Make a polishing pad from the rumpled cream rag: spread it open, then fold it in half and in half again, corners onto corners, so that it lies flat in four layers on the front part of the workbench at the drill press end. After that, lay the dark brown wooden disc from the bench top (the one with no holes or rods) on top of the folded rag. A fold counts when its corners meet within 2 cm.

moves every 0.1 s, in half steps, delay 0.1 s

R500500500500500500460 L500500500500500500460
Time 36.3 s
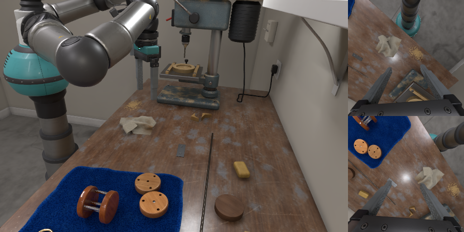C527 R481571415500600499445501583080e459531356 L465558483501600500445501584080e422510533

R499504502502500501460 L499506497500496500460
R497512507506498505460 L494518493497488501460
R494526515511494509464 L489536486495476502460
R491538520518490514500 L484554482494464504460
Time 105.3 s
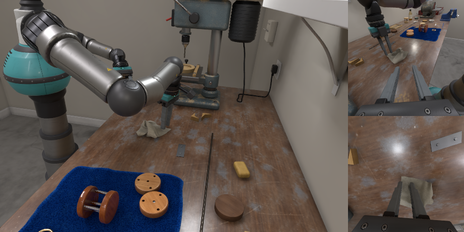C527 R495617445492600504452500412023e473559380 L457596475534547419408500461035e379558556

R501520498
R498516499
R498512499
R498508499
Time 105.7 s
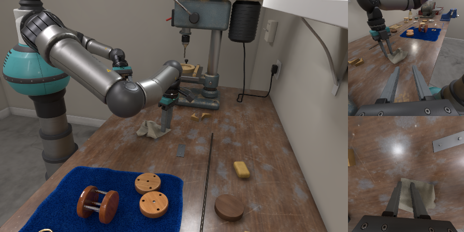C527 R495618445493600504452500412023e473559380 L457596475534547419408500461035e379558556

hold
R498506499
hold
hold
R498506499500500500495
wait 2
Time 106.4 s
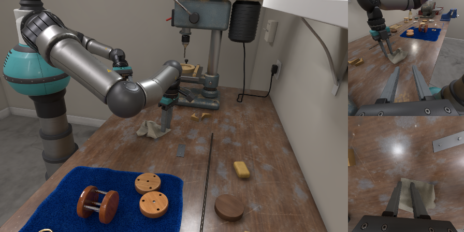C527 R495618445493600504452500412019e473559380 L457596475534547419408500461035e379558556

R500506500501500503495
hold
R500506500500500500496
hold
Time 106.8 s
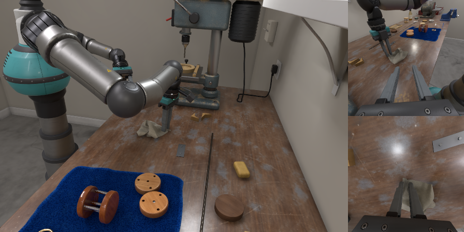C527 R495618445493600504452500412010e473559380 L457596475534547419408500461035e379558556

R498506499500500500497
hold
R500506500499500502497
hold
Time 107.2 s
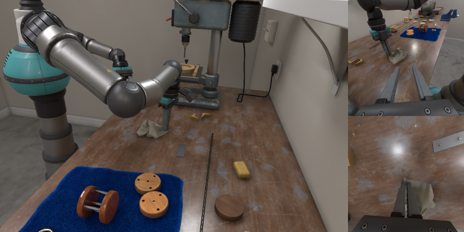C527 R495618445493600504452500412002e473559380 L457596475534547419408500461035e379558556

hold
R498506499502500501500
hold
R498506499500500500505
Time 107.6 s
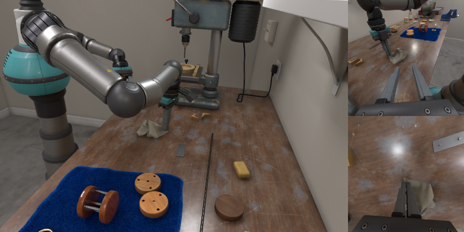C527 R495618445493600504452500412002e473559380 L457596475534547419408500461035e379558556

hold
hold
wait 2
R496496498499502502500
R493484497499506502500
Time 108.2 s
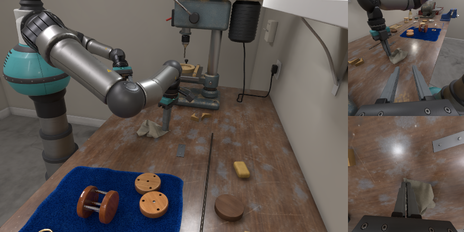C527 R494618445493600504451500413002e473559380 L457596475534547419408500461035e379558556

R490462498500512500500
R486442498500516500500
R486428496500520500500
R490418493498524499500
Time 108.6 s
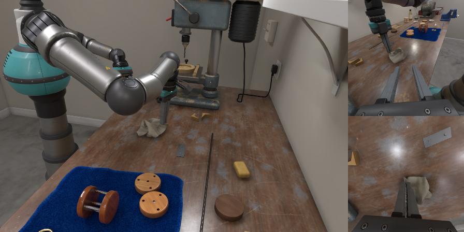C527 R492607444494600505442500419002e474555378 L457596475534547419408500461035e379558556

R491412490498530499500
R497408488498534499500
R501406487496534498500e515450496
R501408487496534498500e515436496 Le501496503
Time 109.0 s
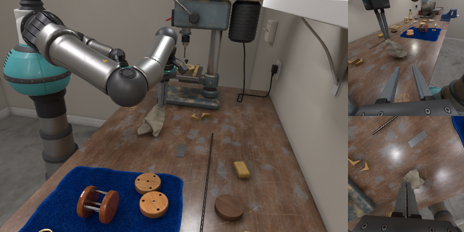C527 R491587442497600504424500434002e476547377 L457596475534547419408500461035e379559556

R501408487496532498500e512436499
R500412489498530499500e509442500
R500420489497526501500e508450501
R500428489497522501500e506458505
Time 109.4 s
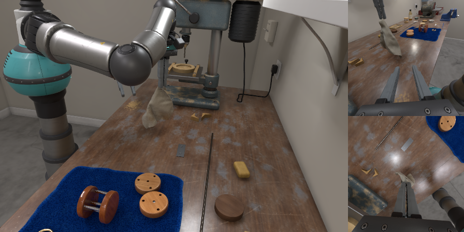C527 R492569439499600502412500453002e478535376 L457596475534547419408500461035e379558557

R501446494498516499500e506470505
R501468498498510499500e503484508
R501484498e500492504
hold
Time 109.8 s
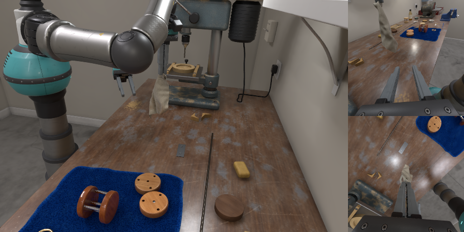C527 R492560438499600500408499460002e479530378 L457596475534547419408500461035e379558557

hold
hold
hold
hold
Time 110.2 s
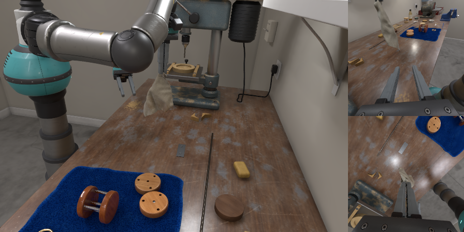C527 R492560438499600500408499460002e479530378 L457596475534547419408500461035e379558557

hold
hold
hold
hold
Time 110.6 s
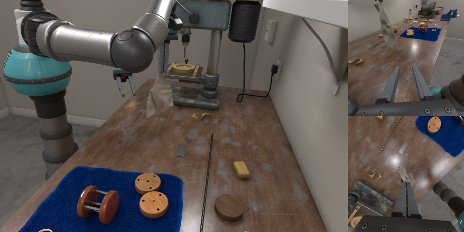C527 R492560438499600500408499460002e479530378 L457596475534547419408500461035e379558557

hold
hold
hold
hold
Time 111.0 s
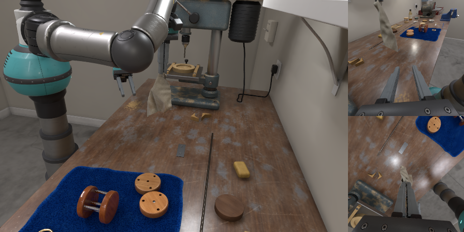C527 R492560438499600500408499460002e479530378 L457596475534547419408500461035e379558557

hold
hold
hold
hold
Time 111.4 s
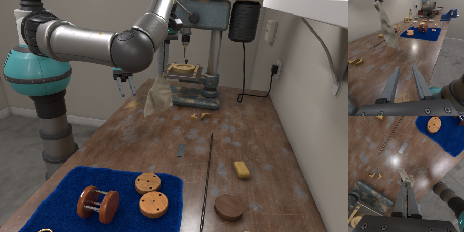C527 R492560438499600500408499460002e479530378 L457596475534547419408500461035e379558557

hold
hold
hold
hold
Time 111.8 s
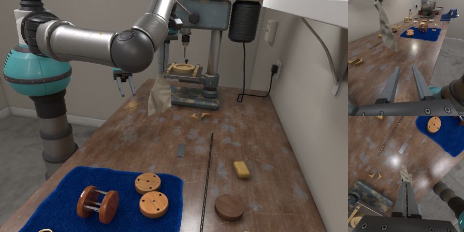C527 R492560438499600500408499460002e479530378 L457596475534547419408500461035e379558557

hold
hold
hold
hold
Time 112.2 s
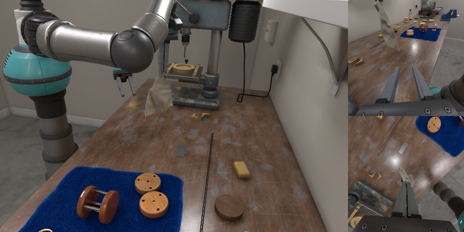C527 R492560438499600500408499460002e479530378 L457596475534547419408500461035e379558557

hold
hold
hold
hold
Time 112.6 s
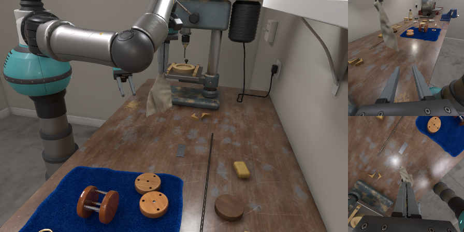C527 R492560438499600500408499460002e479530378 L457596475534547419408500461035e379558557

hold
hold
hold
hold
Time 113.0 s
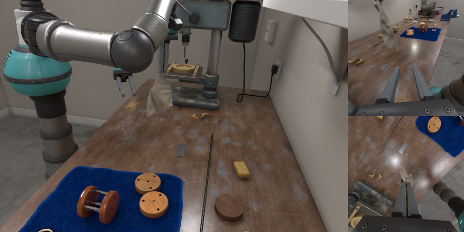C527 R492560438499600500408499460002e479530378 L457596475534547419408500461035e379558557

hold
hold
hold
hold
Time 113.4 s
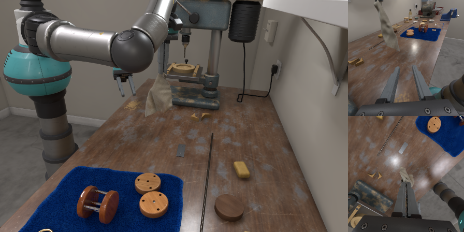C527 R492560438499600500408499460002e479530378 L457596475534547419408500461035e379558557

hold
hold
hold
hold
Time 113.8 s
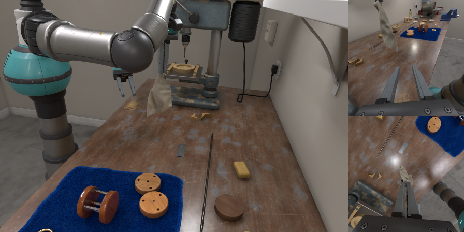C527 R492560438499600500408499460002e479530378 L457596475534547419408500461035e379558557

hold
hold
hold
hold
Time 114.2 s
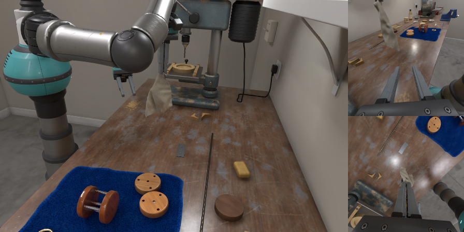C527 R492560438499600500408499460002e479530378 L457596475534547419408500461035e379558557

hold
hold
hold
hold
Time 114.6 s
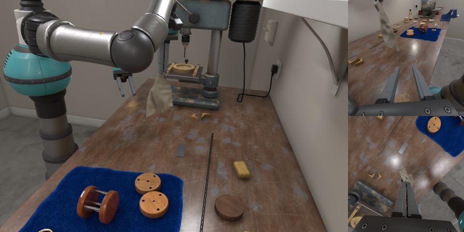C527 R492560438499600500408499460002e479530378 L457596475534547419408500461035e379558557

hold
hold
hold
R500500500500510500500
R502500501500522500500e495488496
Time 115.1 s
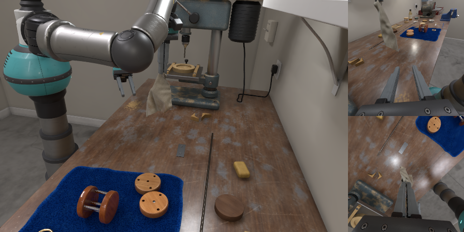C527 R492560438499600500407499463002e479530378 L457596475534547419408500461035e379558557

R502500501500540500500e494480493
R502500501500554500500
R502500501500564500500
R502500501497572501500
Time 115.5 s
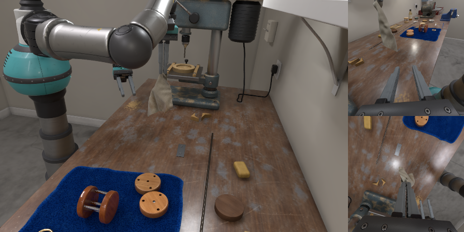C527 R492560438500600501400500499002e478528376 L457596475534547419408500461035e379558557

R502500501497574501500
R504500502499574502500e498490499
R503500499500576500500
R503500499500576500500
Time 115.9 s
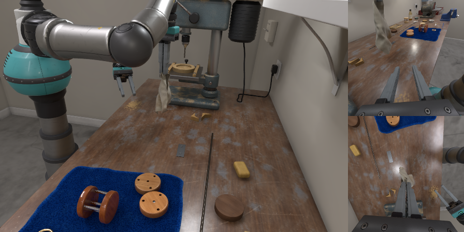C527 R493560438500600500414500552002e478526377 L457596475534547419408500461035e379558557

R502500501499574502500
R502500501499576502500
R502500501499576502500
R503500499499576502500
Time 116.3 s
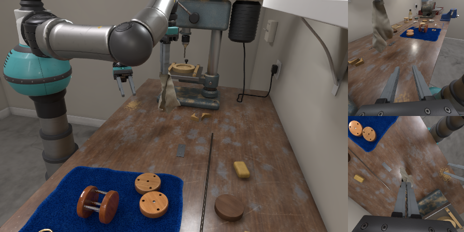C527 R493560438500600500455500589002e478526377 L457596475534547419408500461035e379558557

R503500499499574502500
R502500501500574500500
R502500501500576500500
R502500501499574502500
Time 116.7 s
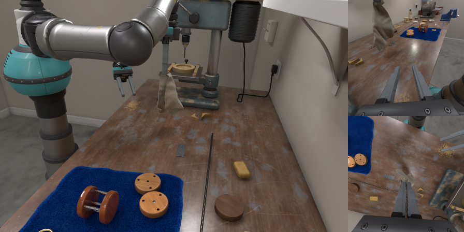C527 R494560438500600500508500600002e478526377 L457596475534547419408500461035e379558557

R504500500499572502500
R504500500499568502500
R502500501500560500500e497492497
R500500500500550500500
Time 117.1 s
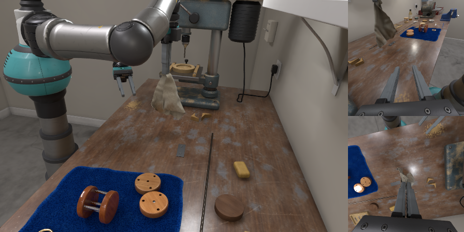C527 R494560438500600499554501584002e478526377 L457596475534547419408500461035e379558557

R500500500500538500500
R502500501500526500500
R502500501500518500500
R500500500500512500500
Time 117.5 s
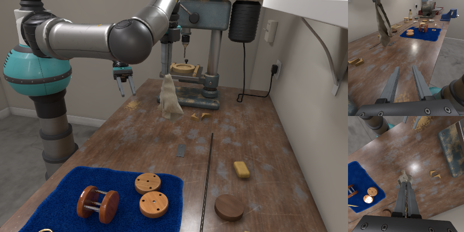C527 R495560438500600500570500571002e478525377 L457596475534547419408500461035e379558557

hold
hold
hold
hold
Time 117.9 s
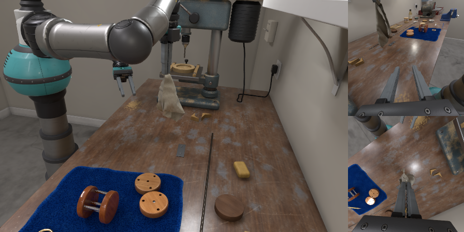C527 R495560438500600500573500568002e478525377 L457596475534547419408500461035e379558557

hold
hold
hold
hold
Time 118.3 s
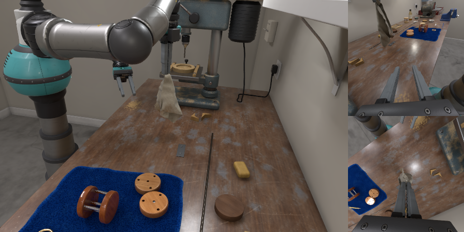C527 R495560438500600500573500568002e478525377 L457596475534547419408500461035e379558557

hold
hold
hold
hold
